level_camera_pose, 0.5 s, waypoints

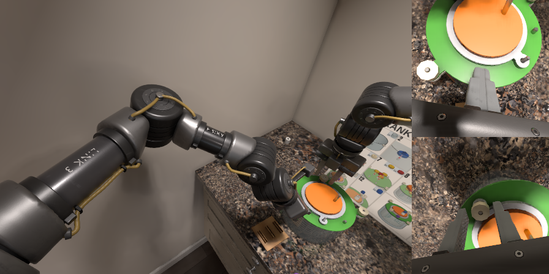R 391 535 375, 0 100 0, 63 0 -77, 36. L 281 550 285, 62 76 17, 25 0 -97, 0. Base. Camera 675, 0 69 72, 100 0 0
R598634344500600500563500423036 L570638321562576517525500403000 B500500500

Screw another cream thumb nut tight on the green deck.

R598634344500600500596500527036 L570638321562577516526500403000
